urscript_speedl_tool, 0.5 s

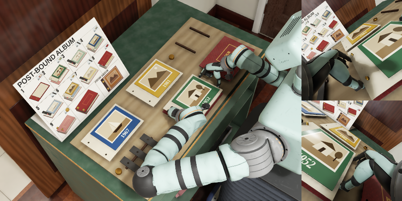R 168 1189 905, -16 97 -19, -79 -1 61, 53, tips 12 -4 103, 12 86 105, 6 36 62. L 32 1190 726, 13 97 19, 79 1 -61, 49, tips 13 4 103, 13 -77 106, 5 -37 62. Base. Camera 1226, -5 82 57, 100 6 0

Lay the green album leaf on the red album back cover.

speedl(in_tool([-0.007, -0.002, 0.021, 0.00, 0.00, 0.00]), a=5) # right
rq_move(91) # right
set_thumb([0.000, 0.000, 0.000]) # right
set_index([0.000, 0.000, 0.000]) # right
set_middle([0.000, 0.000, 0.000]) # right
speedl(in_tool([-0.008, 0.001, 0.020, 0.00, 0.00, 0.00]), a=5) # left
rq_move(106) # left
set_thumb([0.000, 0.000, 0.000]) # left
set_index([0.000, 0.000, 0.000]) # left
set_middle([0.000, 0.000, 0.000]) # left
set_base([0.000, 0.000, 0.000])
